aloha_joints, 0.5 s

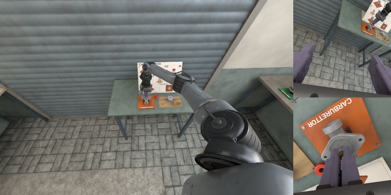R joints 42 58 -37 47 -80 -23 147, 451 -623 114, 0 0 -100, 99 15 0, 8. L joints 75 65 -53 97 -66 33 -100, 546 244 499, 24 -82 -53, -85 -44 30, 94. Torso joints 616. Base. Head -65 52. Camera 191 -68 862, 26 -56 -79, -91 -42 0
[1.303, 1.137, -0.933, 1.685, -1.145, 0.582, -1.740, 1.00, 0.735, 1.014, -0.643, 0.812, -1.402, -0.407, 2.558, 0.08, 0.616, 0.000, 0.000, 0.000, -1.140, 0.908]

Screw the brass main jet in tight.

[1.303, 1.137, -0.933, 1.685, -1.145, 0.582, -1.740, 1.00, 0.736, 1.015, -0.646, 0.813, -1.402, -0.405, 2.545, 0.24, 0.616, 0.000, 0.000, 0.000, -1.138, 0.908]
